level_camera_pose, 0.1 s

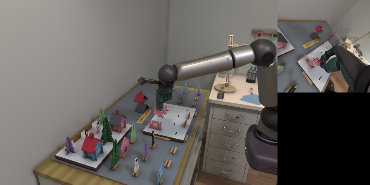R 100 477 937, 0 100 4, 3 -4 100, 0, tips 15 40 124, 23 53 125, 7 54 125, -10 42 56, -22 41 51. Base. Camera 631, 0 39 92, 100 0 0
R525619484500600504503496600000t500500500i500500500m500500500r500500500l500500500 B500500500

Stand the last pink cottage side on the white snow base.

R525628496501600506525494597000t501515494i498492497m499493497l501499500
